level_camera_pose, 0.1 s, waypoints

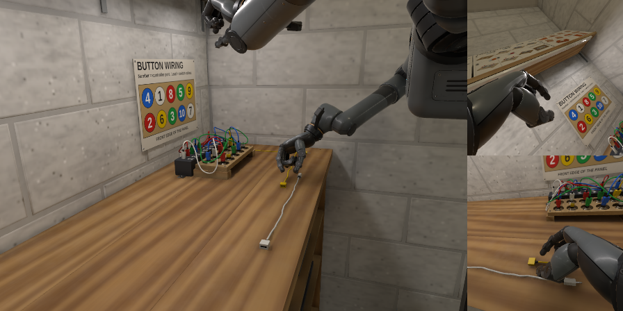R 167 320 988, -19 75 -64, -88 15 44, 12, tips 17 26 124, 25 66 125, 6 44 75, -13 40 67. L -38 -67 812, -47 57 68, 32 82 -47, 12, tips 17 -27 123, 25 -66 125, 6 -43 74, -13 -40 66. Base. Camera 1226, -1 27 96, 100 2 0
R542580497481575436412515544012t500500500i500500500m500500500r500500500 L491483453453557568532582453012t500500500i500500500m500500500r500500500 B500500500

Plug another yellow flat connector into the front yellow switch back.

R541581494481575436412515544011i500499500r500500501 Lt498500500
